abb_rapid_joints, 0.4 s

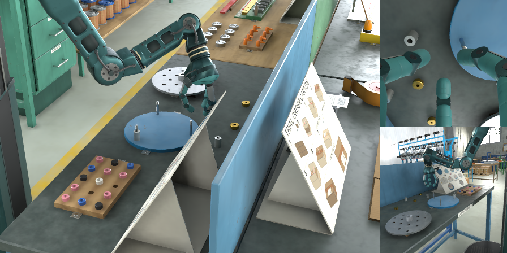R joints -27 20 95 -41 -104 -113, 482 125 120, 0 0 -100, -59 81 0, 36, tips 0 -27 153, 23 13 153, -23 13 153. Torso joints 794. Base. Camera 514 -1395 940, -4 86 -50, 100 5 1
MoveAbsJ [-27.0,20.4,94.8,-40.9,-103.6,-113.3], vmax, fine, tool0;
g_MoveTo 36.2;
Set_thumb [0.0,-26.6,152.8];
Set_index [23.0,13.3,152.7];
Set_middle [-22.5,13.0,152.6];
Set_torso [794.2];
Set_base [0.0,0.0,0.0];

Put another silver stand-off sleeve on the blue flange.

MoveAbsJ [-27.1,20.1,95.7,-41.0,-103.9,-113.5], vmax, fine, tool0;
g_MoveTo 35.9;
Set_index [23.4,12.9,152.6];
Set_middle [-22.2,12.8,152.5];
Set_base [51.1,3.2,7.4];
